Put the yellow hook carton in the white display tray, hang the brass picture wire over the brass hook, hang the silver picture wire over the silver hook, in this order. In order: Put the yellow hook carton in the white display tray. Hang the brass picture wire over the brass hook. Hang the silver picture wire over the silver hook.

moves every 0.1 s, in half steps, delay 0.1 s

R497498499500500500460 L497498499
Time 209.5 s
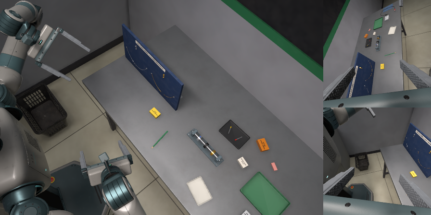C563 R456725323466566567593513535128e505744229 L428708404574566486448543427128e358715476

R505504506500502500460
R517514523499508498466
R532530547499514498500
R550546570497522499500
R560558587497528497500
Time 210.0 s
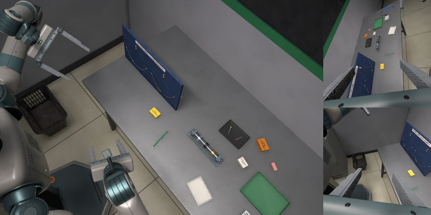C563 R460728328469566568594512530086e505745231 L428708404574566486448543427128e358715476

R566566595497532497500
R565570598497534495500
R562574597497534495500
R560578596497536495500
R555580596497536495500
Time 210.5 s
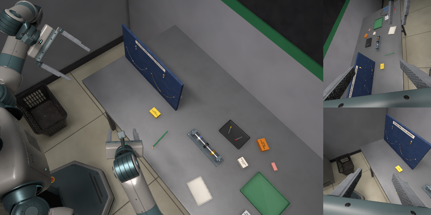C563 R473743349486569571599511508086e506753242 L428708404574566486448543427128e358715476

R552584595497538495500 L498498496
R548586595497538495500
R544590592497540495500
R541592589496540495500
R538594588496542495500
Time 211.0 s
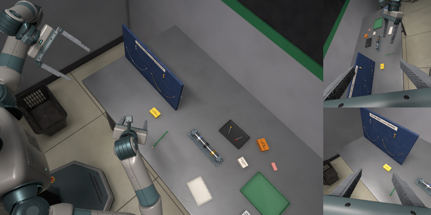C563 R484761370508571570598508481086e505763258 L428708404574566486448543427128e359715476

R536596587496542495500
R533596586497542495500
R533596586497540495500
R532596584497540495500
R532596584497540495500
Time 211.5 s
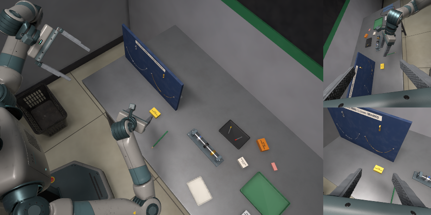C563 R492782389529573562588505453086e498775277 L428708404574566486448543427128e359715476

R530596581497540495500
R530598579497538495500e470510578
R528602571498532496500e488486565
R530604561498526496500e502470552
R528610547499518498500e509466538
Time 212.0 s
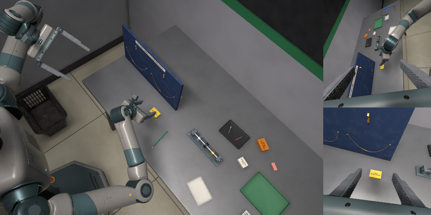C563 R498804406546573550572501431086e490781294 L428708404574566486448543427128e359715476

R526610532e505478524
R520596519e499496512
R514574511
R509546505
R504522500500500500500
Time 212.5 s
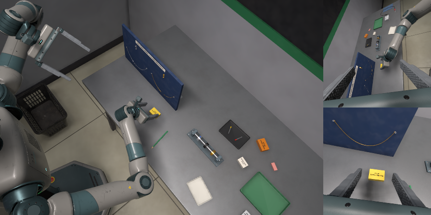C563 R503824413550573546568500427086e490778299 L428708404574566486448543427128e359715476

hold
hold
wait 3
R500494496
hold
hold
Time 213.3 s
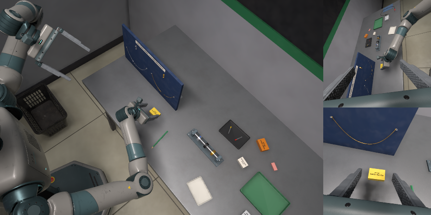C563 R503826413550573546568500427086e489779299 L428708404574566486448543427128e359715476

hold
R499500498
R505512502
R513526509
R520542515502498499500
R524552520
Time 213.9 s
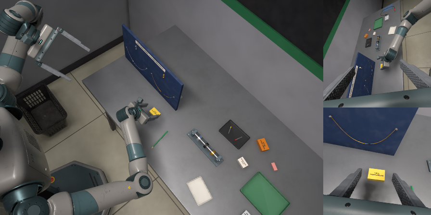C563 R505828413550573546568500427086e489779299 L428708404574566486448543427128e359715476

R524554518
R517546514
R511536510
R509528505
R505518502
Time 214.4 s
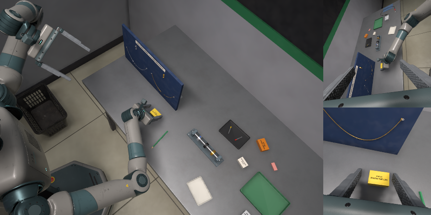C563 R509839418550573547569500427086e486783301 L428708404574566486448543427128e359715476

hold
hold
hold
R499498498500498500468
hold
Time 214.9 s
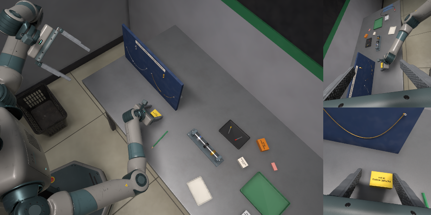C563 R510841418550573547569500427086e485783302 L428708404574566486448543427128e359715476

hold
hold
R499494498
R499476498
R500454496
R506424489e527464496
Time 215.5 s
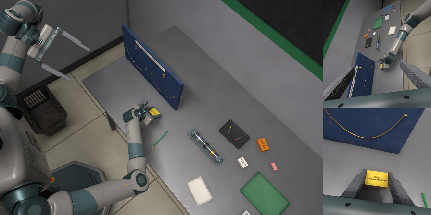C563 R510841418549573547569500428059e485783302 L428708404574566486448543427128e359715476

R511406477500502500500e536454488
R525404453
R538418430498504501500
R552446403498506501500
R561468388500508500500
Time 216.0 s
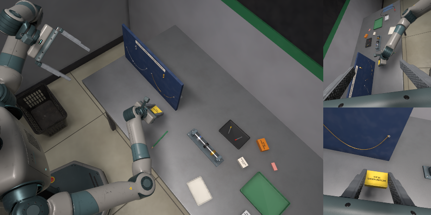C563 R513824412550573547569500427059e493775296 L428708404574566486448543427128e359715476

R566488380500510500500
R567496377500510500500e527490391
R567498377500510500500e522486391
R567498377500508500500e518484391
R568498379500508500500e512484391
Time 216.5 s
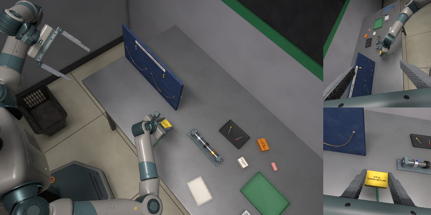C563 R527820388553573543564500423059e500773274 L428708404574566486448543427128e358715476

R568498379500508500500e508482393
R568496379500510500500e504480395
R567498377500510500500e501476396
R565498378500510500500
R567498377500508500500
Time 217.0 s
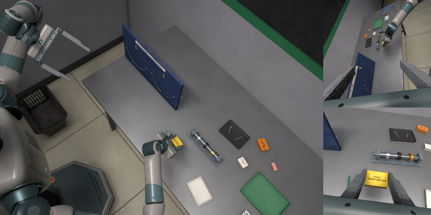C563 R542820362555573540559500419059e501769250 L428708404574566486448543427128e358715476

R565498378500508500500
R565496378500508500500
R565496378500510500500e484466413
R565496378500510500500e484462417
R564500380500510500500
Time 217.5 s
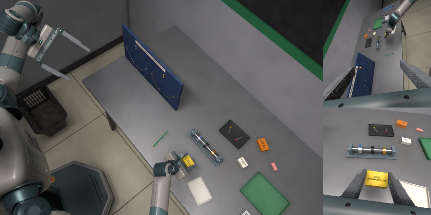C563 R556819336557573537553500415059e498763229 L428708403574566486447543427128e358715476

R561506384500508500500
R557516394500508500500
R551532406
R535554433499504498500
R521568460e489520496
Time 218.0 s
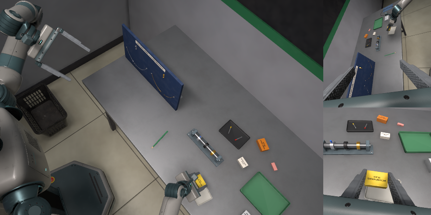C563 R569822312559573533548501412059e494758214 L428708403574566486447543427128e358715476

R505568482499502498500
R500554496
R497534499
hold
hold
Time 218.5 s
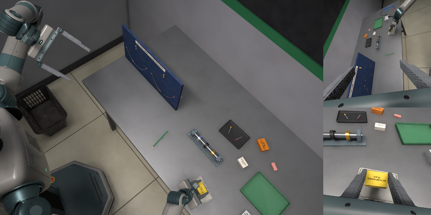C563 R572835307560573532547500412059e492762214 L429708403574566486447543427128e359715476

hold
hold
hold
R496498502
hold
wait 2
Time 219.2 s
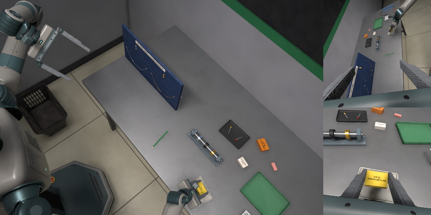C563 R572836308560573532547500412059e492762214 L429708403574566486448543427128e359715476

R497508497
R493520494501502502500
R495526494
R496522495
R498512496
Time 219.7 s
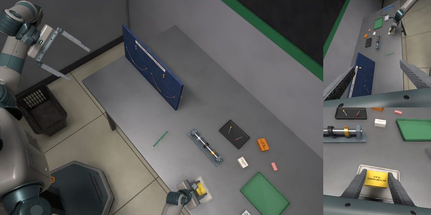C563 R571839307560574532546501411059e491764214 L429708403574566486448543427128e358715476

hold
hold
hold
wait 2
R497498499500500500519
hold
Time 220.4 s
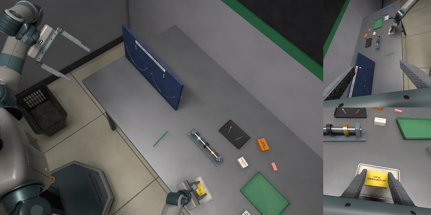C563 R571840307560573532546500411059e491765214 L429708403574566486448543427128e359715476

hold
hold
R497488499
R497472499
R494448496
R490430493e504466480
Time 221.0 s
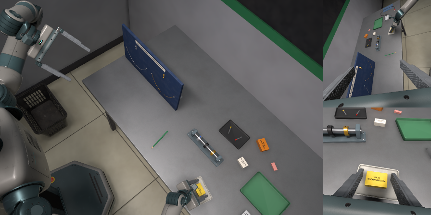C563 R571838307560574532546501411078e491764214 L429708403574566486447543427128e359715476

R481416487e502454471
R469408477e496448458
R455406464e486446445
R445404453e477444436
R441408448e472442434
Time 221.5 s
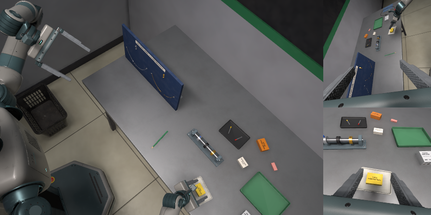C563 R565820302560573532546500411078e490755206 L429708403574566486447543427128e358715476

R442412450
R449428457
R462444469
R476464480
hold
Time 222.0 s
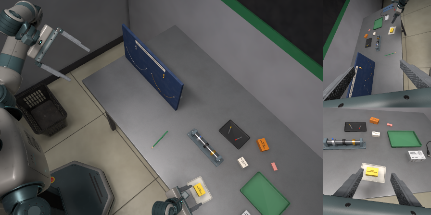C563 R555804293560573532546500411078e484744194 L428708403574566486448543427128e359715476

hold
hold
hold
B500500501
B504500509
B510500524
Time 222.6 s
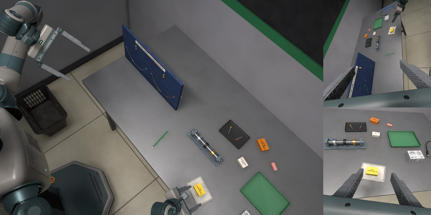C563 R554803293560574532547501411078e483742192 L428708403574566486448543427128e358715476

B518501541
B524502555
B529502565
B531502571
B531502572
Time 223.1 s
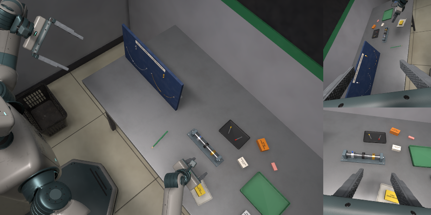C563 R564803333553574542561501421078e508743217 L420708420575566499461543419128e341716479

B529503568
B525502560
L494498496 B520502547
B513501532
B506500515
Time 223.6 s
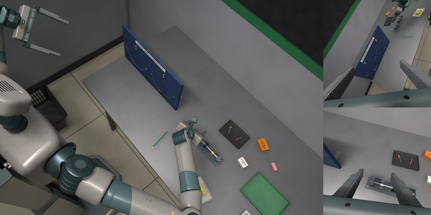C563 R564803382543574552576500436078e535742260 L406708437574566515479543412128e315715478

hold
hold
hold
hold
hold
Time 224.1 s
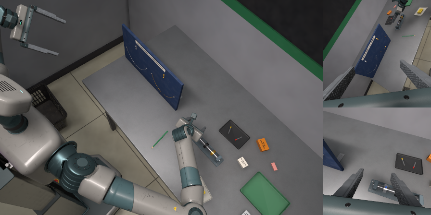C563 R564803384543573553577501437078e538742265 L404708437573566516481544412128e311715477

R498498501
hold
hold
hold
hold
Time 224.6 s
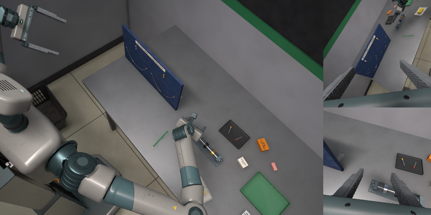C563 R564803385543574553577501437078e538742265 L405708438573566516481543412128e312715477

hold
hold
R484500509502502499460
R467504524501502497460
R441508545503504497460
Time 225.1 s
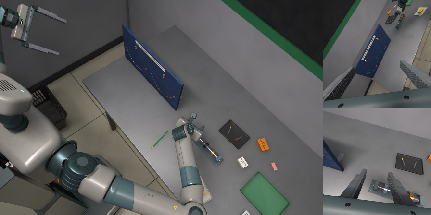C563 R563803386543573553577501436045e538743265 L405708438573566516481543412128e312715477

R424512559505506496476
R410514572505508496500
R404518577505508496500e502570609
R402518578504510494500e497572618
R403516576506508493500e489570620
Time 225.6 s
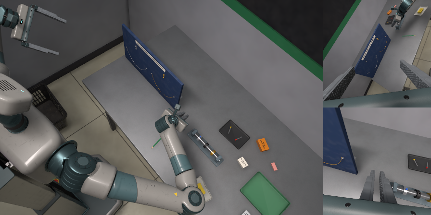C563 R546807399547571553574500433013e539754280 L405708438573566516481543412128e312715477

R414514566506508493500e485564606
R430510554505506496500
R439508545504506498500e489526582
R442510542504504498500e505476592
R438510546503506497500e516436616
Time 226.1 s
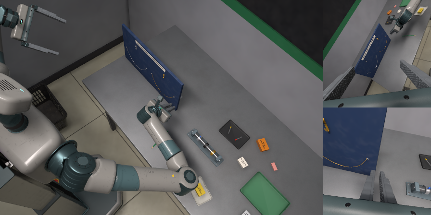C563 R530810413552567552570500429013e537766302 L405708438573566516481543412128e312715477

R435512550503506497500e512422631
R427512558503506497500e495434643
R420516565503508497500e474458650
R414524572505508496500e456478654
R421538576505508496500e442494648
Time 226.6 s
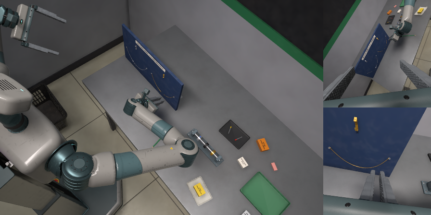C563 R515813425557564552567500426013e537754329 L405708438573566516481543412128e312715477

R444556570503506497500e446494622
R478572558501504497500e456492591
R506574541e471490557
R518562525e483490534
R517540512e490494518
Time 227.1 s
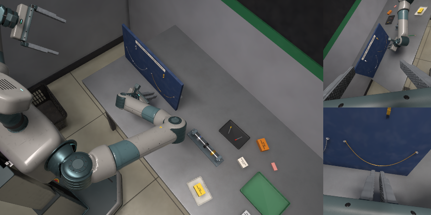C563 R507826439561561550564499423013e527752353 L404708438573566516481543412128e312715477

Re497494508
hold
hold
hold
hold
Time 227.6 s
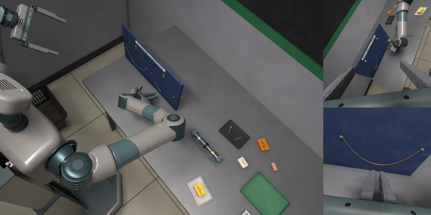C563 R509830440560562550564500423013e526751356 L404708438574566516481543412128e312715477

hold
hold
R500500496
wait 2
R511510504e498496505
R521522512e494494511
R529532520502500499500e491496515
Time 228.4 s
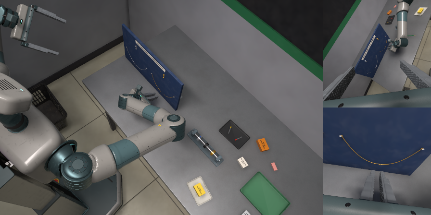C563 R509831440560562550564500423013e526751356 L404708438574566516481543412128e312715477

R530536522e490500516
R529530520
R526518519
R518506511
R510496507
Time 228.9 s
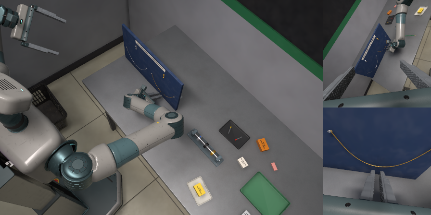C563 R515837445561561551564500423013e524751358 L404708438573566516481543412128e312715477

R505486502
R502478499
R501468497502500499500
R496460495503500497500
R484454485505500496500e502476508
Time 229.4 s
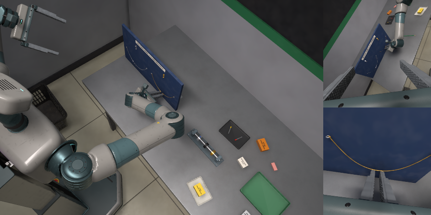C563 R517835446560561551564500424013e525750358 L404708438574566516481543412128e312715477

R470454472507500492500e497470517
R458452462509500491500e493456528
R455450459508502490500e487456534
R458442462507502490500e486458533
R464436466507502490500e492466521
